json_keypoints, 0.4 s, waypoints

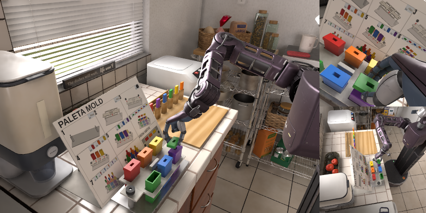R 473 56 138, -5 28 -96, 96 -23 -12, 24, tips 13 20 104, 19 57 105, 4 57 105, -8 36 47, -18 35 43. Base. Camera 353 724 643, 22 -85 -48, -96 -27 3
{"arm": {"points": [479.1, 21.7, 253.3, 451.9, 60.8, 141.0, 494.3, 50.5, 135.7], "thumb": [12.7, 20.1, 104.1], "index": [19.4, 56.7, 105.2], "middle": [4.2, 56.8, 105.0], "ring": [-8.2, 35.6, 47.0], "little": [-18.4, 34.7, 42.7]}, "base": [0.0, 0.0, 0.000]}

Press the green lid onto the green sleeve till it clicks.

{"arm": {"points": [490.6, 125.2, 261.1, 481.6, 160.9, 145.9, 510.0, 153.0, 145.0], "thumb": [15.6, 49.7, 92.3], "index": [17.7, 40.5, 100.0], "middle": [4.2, 41.9, 98.9], "ring": [-8.3, 35.0, 47.5], "little": [-17.9, 33.8, 43.6]}, "base": [0.1, 0.1, 0.000]}
